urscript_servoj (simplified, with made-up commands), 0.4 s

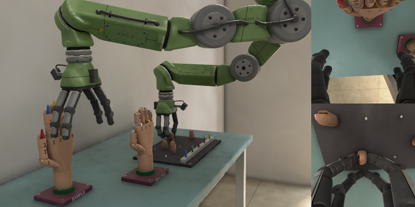R joints -9 14 16 63 142 113 58, 540 -123 834, 0 0 -100, -6 100 0, 14, tips 19 -17 146, 18 13 146, -18 6 146, -18 -5 146. L joints 36 -18 93 28 134 129 -173, 424 448 1007, 0 0 -100, 0 -100 0, 126, tips 18 74 147, 18 -74 147, -18 -74 147, -18 74 147. Torso joints 810. Base. Camera -144 1014 1185, 53 -83 -16, -84 -54 -3
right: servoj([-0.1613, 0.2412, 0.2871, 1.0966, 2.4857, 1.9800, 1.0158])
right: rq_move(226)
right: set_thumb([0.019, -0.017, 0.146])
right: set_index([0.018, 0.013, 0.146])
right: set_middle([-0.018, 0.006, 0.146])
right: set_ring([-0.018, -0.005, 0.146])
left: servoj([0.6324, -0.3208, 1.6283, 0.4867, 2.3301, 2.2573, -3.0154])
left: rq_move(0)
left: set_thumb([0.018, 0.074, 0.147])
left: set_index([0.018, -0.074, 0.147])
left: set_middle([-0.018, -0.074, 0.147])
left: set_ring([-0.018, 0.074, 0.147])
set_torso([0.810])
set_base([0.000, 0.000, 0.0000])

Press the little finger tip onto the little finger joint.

right: servoj([-0.1623, 0.2309, 0.3076, 1.1110, 2.4668, 2.0157, 0.9977])
right: rq_move(255)
right: set_thumb([0.019, -0.003, 0.140])
right: set_index([0.018, -0.007, 0.138])
right: set_middle([-0.018, -0.012, 0.136])
right: set_ring([-0.018, 0.014, 0.136])
set_base([0.000, 0.000, 0.0002])
